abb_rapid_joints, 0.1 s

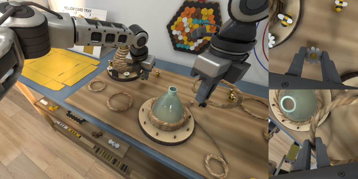R joints 123 36 -108 112 115 -83 29, 380 -121 189, 0 0 -100, 65 -76 0, 11. L joints 101 14 -113 67 98 -60 33, 602 61 76, 29 -10 -95, -32 -95 0, 30. Torso joints 341. Base. Head 10 42. Camera 122 15 420, 73 13 -67, 18 -98 0
T_ROB_R: MoveAbsJ [122.9,36.3,-108.4,111.7,115.3,-83.1,28.7], vmax, fine, tool0;
T_ROB_R: g_MoveTo 11.3;
T_ROB_L: MoveAbsJ [100.6,14.3,-113.4,66.8,98.3,-59.8,32.9], vmax, fine, tool0;
T_ROB_L: g_MoveTo 30.3;
Set_torso [340.6];
Set_base [0.0,0.0,0.0];
Set_head [10.3,42.1];

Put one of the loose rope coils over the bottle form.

T_ROB_R: MoveAbsJ [122.3,24.7,-105.5,105.0,118.2,-82.2,33.4], vmax, fine, tool0;
T_ROB_R: g_MoveTo 6.5;
T_ROB_L: MoveAbsJ [101.4,18.5,-114.1,70.8,97.8,-59.2,32.6], vmax, fine, tool0;
T_ROB_L: g_MoveTo 22.7;
Set_base [0.0,-0.1,0.0];
